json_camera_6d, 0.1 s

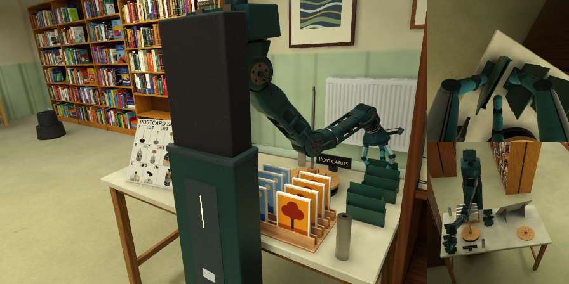R 667 93 1241, 28 95 15, -63 30 -72, 47, tips 0 -32 153, 28 16 153, -27 16 152. Base. Camera 1333, -8 -94 -32
{"arm": {"position": [0.667, 0.093, 1.241], "rotation": [0.727, -0.102, -0.679, -0.629, 0.299, -0.718], "gripper": 0.047, "thumb": [0.000, -0.032, 0.153], "index": [0.028, 0.016, 0.153], "middle": [-0.027, 0.016, 0.152]}, "base": [0.000, 0.000, 0.000]}

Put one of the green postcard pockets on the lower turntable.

{"arm": {"position": [0.668, 0.109, 1.247], "rotation": [0.726, -0.103, -0.680, -0.628, 0.302, -0.717], "gripper": 0.034, "thumb": [0.000, -0.024, 0.151], "index": [0.019, 0.011, 0.150], "middle": [-0.018, 0.011, 0.149]}, "base": [0.000, 0.000, 0.001]}
